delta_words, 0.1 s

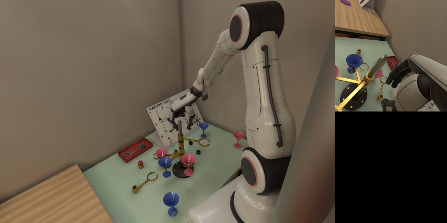R 34 539 806, 3 100 -3, -99 3 14, 41, tips 21 35 176, 33 97 178, 9 98 178, -14 57 94, -30 55 84. Base. Camera 790, -4 48 88, 100 9 0

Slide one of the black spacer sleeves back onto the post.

R right 15 down 49 away 19 tipaway 1 cw 1 tipleft 1 close 1t500500500m500500500r500500500l500500499 B500500500
